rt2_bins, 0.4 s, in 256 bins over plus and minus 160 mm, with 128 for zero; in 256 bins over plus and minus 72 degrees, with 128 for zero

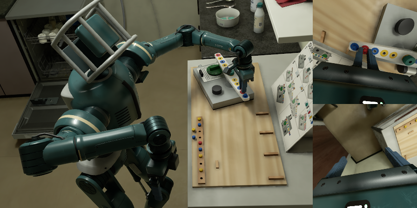R 382 -292 338, 0 0 -100, 0 100 0, 110. L 465 404 133, 0 0 -100, -58 82 0, 13. Base. Camera 709 -885 1236, -35 66 -66, 92 36 -13

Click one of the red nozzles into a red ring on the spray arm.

0 128 128 128 128 128 128 0 127 128 113 128 128 128 255 128 128 128
